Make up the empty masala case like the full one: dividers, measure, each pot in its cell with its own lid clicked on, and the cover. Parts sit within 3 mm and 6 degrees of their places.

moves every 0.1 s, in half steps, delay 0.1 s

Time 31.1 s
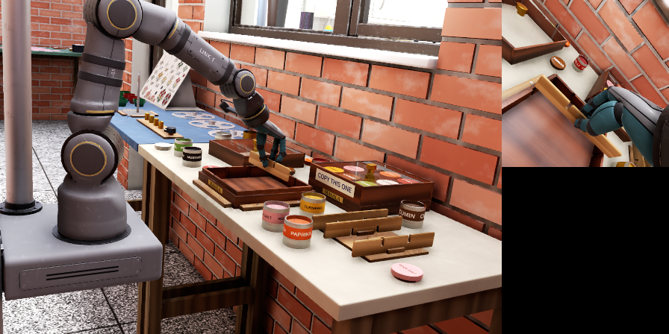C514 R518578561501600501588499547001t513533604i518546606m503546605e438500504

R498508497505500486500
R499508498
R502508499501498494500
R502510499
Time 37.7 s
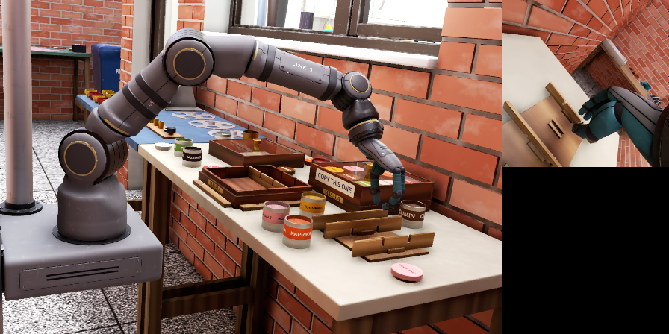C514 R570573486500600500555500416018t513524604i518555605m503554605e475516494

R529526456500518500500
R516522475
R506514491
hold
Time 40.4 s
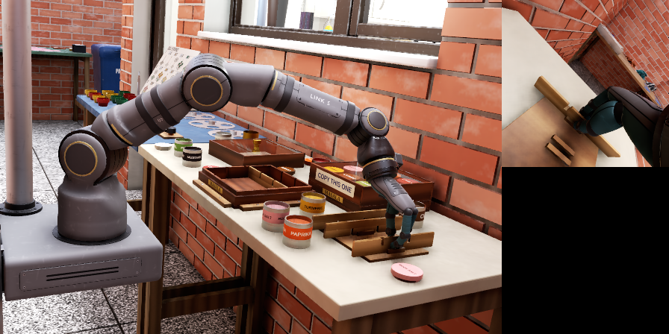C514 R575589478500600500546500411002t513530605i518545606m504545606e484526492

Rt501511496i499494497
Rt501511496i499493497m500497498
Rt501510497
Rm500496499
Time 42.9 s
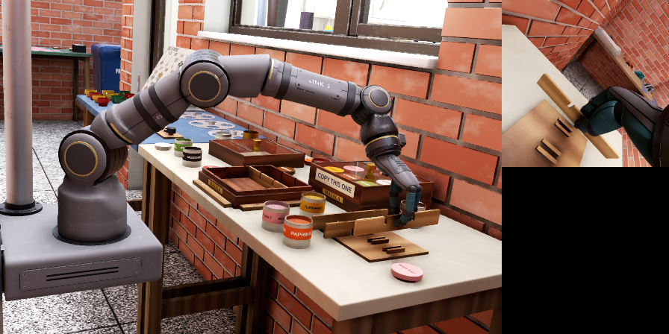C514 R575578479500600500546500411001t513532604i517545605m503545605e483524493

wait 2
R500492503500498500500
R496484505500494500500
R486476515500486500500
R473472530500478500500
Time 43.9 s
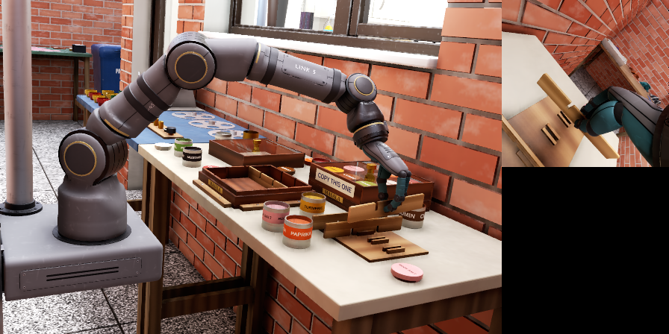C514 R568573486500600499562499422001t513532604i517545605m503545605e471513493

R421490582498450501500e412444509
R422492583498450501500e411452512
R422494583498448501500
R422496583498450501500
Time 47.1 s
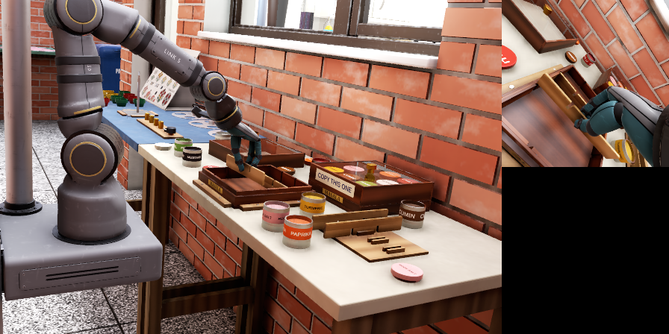C514 R504580554505600495586498551000t513532604i517545605m503545605e421500502

R506506501
R506504501
R506506501
R504506502
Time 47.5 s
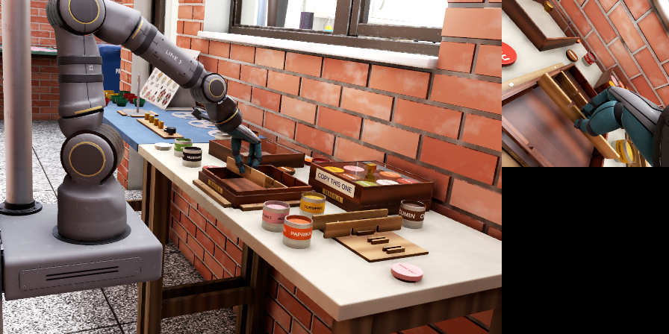C514 R504581554505600495586498550000t513532604i517545605m503545605e421500503

R502506503
R500504503503500500500
R501504502504500502500
R500504500
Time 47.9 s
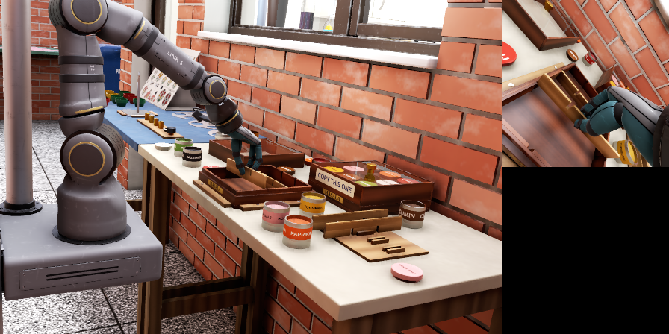C514 R505582555505600495586498550001t513532604i517545605m503545605e422500503

R499504498504500502500
R496504498
R496504498
R500506497503500500500
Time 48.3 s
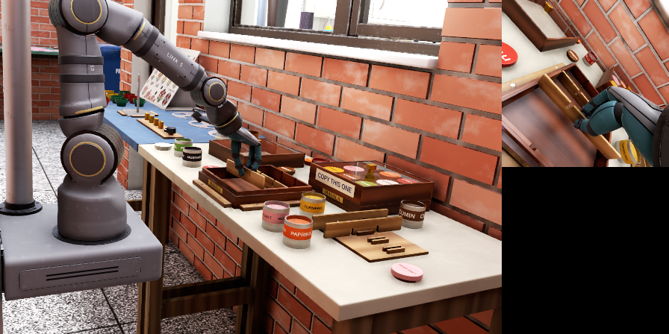C514 R504582555504600497586498550001t513532604i517545605m503545605e423500503

R503506498
hold
R504502499501500502500
hold
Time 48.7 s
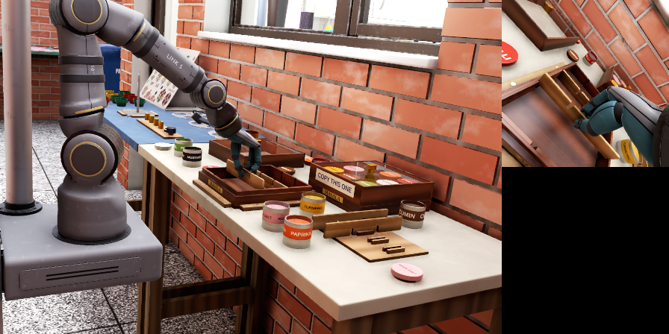C514 R504583554504600498586497550000t513532604i517545605m503545605e423500503

R503500500
hold
hold
R500508500
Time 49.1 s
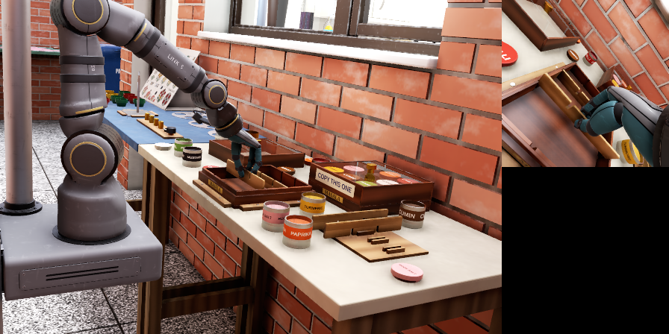C514 R504583554504600498586498550000t513532604i517545605m503545605e423500502

R500516500
R502524499
R502526499
R502524499
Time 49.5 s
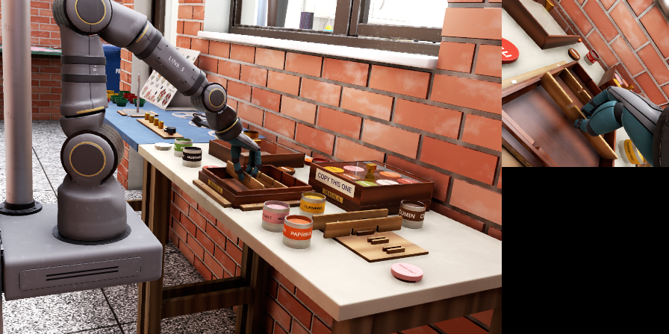C514 R504586554503600498586498550001t513532604i517545605m503545605e425500503

R500520500
R502514499
hold
hold
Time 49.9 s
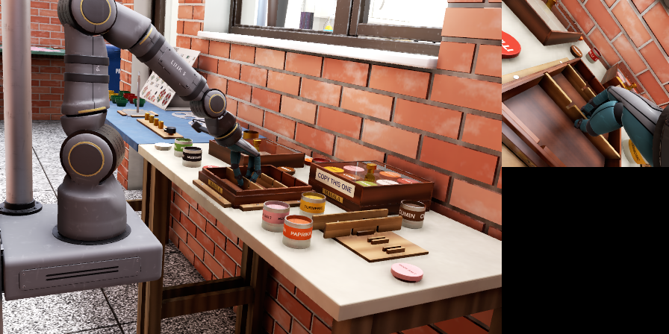C514 R504589554504600499586498550000t513532604i517545605m503545605e426500504

hold
R502502499t501508498i500494498m500497499
Rt500503499i500498499m500499499
R502500499t500499500i500501500m500501500
R500498500t500499500i500502500m500502500
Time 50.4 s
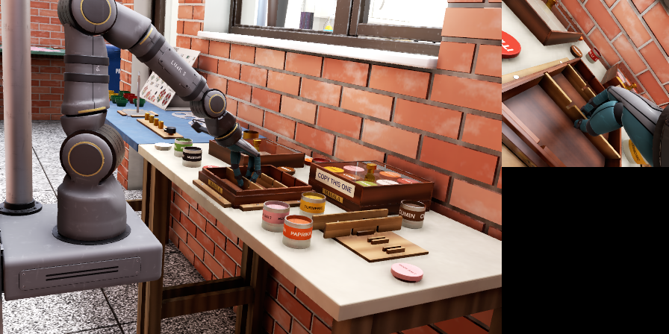C514 R504589554504600499586498550002t513531604i517545605m503545605e426500504

R500488500t500499500i500502500m500502500
R502472499t500498500i500503500m500503500
R504448499t500495500i500506500m500507500
R508430494501502502500t500494500i500506500m500507500
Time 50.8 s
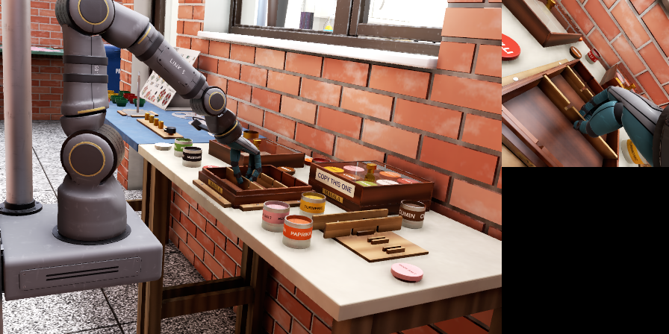C514 R504586554504600498586498550007t513529605i517549605m503548605e425500503

R528426477501510502500t500496500i500505500
R552434456501518502500
R578450437500530500500t500499500
R589468426500538500500
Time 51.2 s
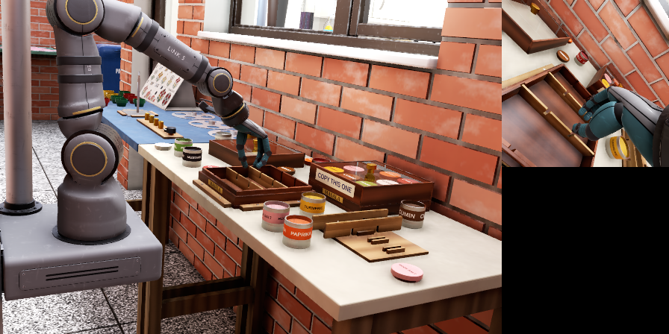C514 R509575551503600499589498545017t513525604i517554605m503554605e422500501

R591480424500544500500
R586488428500548500500
R578492434500548500500
R573496440500550500500
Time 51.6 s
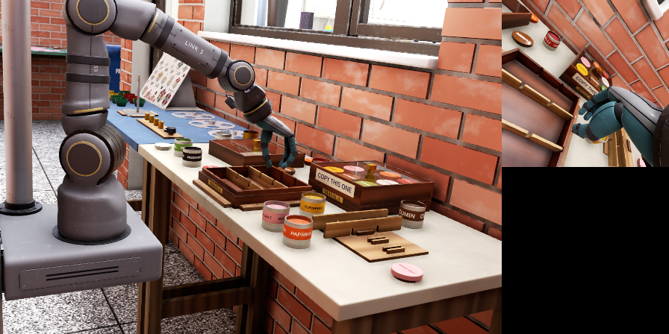C514 R523572539502600498597499523018t513524605i517555605m503555605e428499503

R566498445500550500500
R562498449500550500500
R557498452500550500500
R554500455502550499500
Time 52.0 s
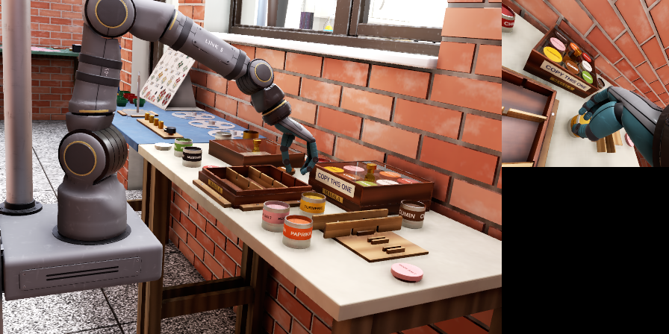C514 R534572529500600498600500493018t513524605i517555605m503555605e438500502

R553500458500550497500
R550500460500550497500
R548500461500548500500
R544502462500548500500e560516487
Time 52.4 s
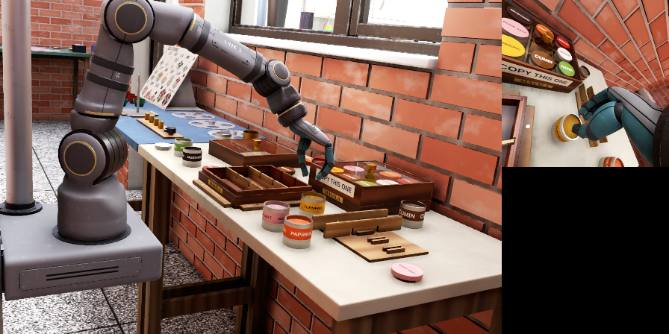C514 R541572524500600499595499469018t513524605i517555605m503555605e445501501

R542504463500548500500
R541504464502550499500
R542504466502550499500
R540504467502550499500
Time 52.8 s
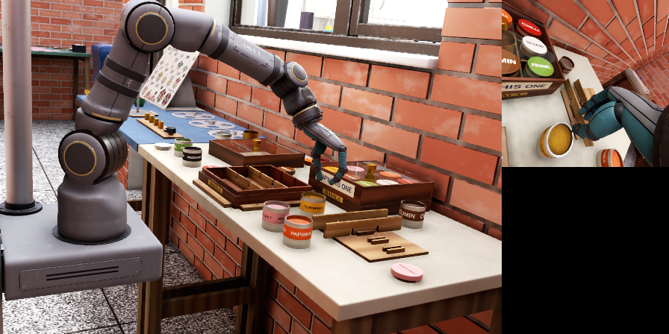C514 R549572517500600499582500442018t513524605i517555605m503555605e457504499

R539506468500548500500
R537506470500548500500
R536508471500550500500
R536510471502548499500
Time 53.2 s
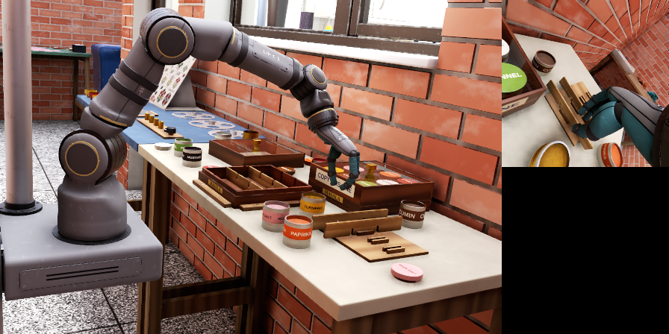C514 R555573512500600500563500423018t513524605i517555605m503555605e466509500

R533516470500540500500
R530520473500530500500
R521522482
R513520490
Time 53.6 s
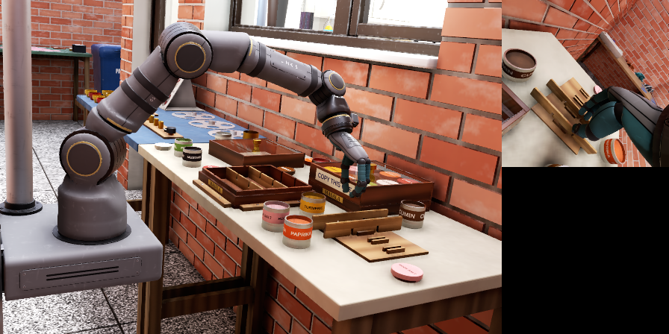C514 R559576509499600500548500412018t513524605i517555605m503555605e472513501

R505514496
hold
hold
hold
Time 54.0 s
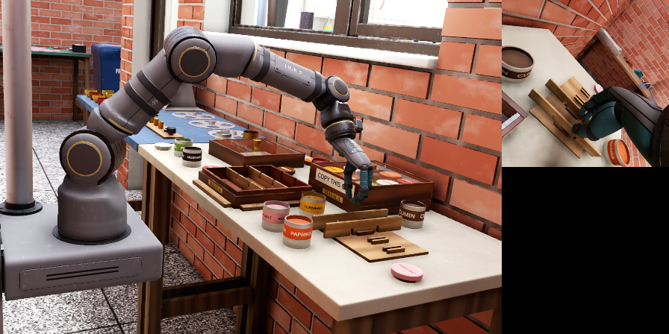C514 R560578508500600500547500411018t513524605i517555605m503555605e474515501

hold
R500522500500502500500
R502544499
R502562499
R502562499e516514495
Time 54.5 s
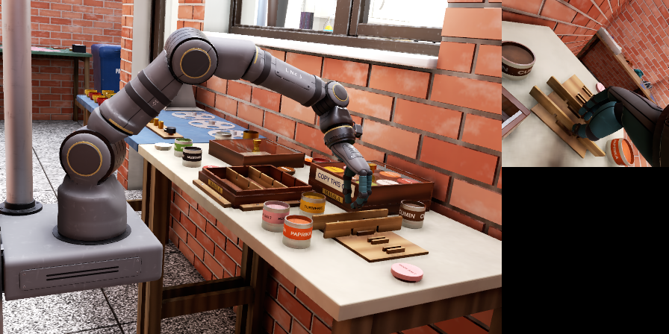C514 R560582508500600500546500411018t513524605i517555605m503555605e475515501

R500544500e511510494
R500526500
hold
hold
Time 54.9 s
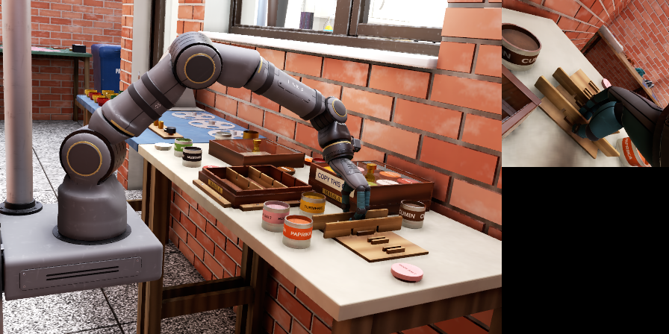C514 R560589508500600500546500411018t513524605i517555605m503555605e477517500

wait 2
Rt500505500i500496500m501495500
R500498500
Rt500505500i500496500m500495500
Rt500505500i500496500m500495500
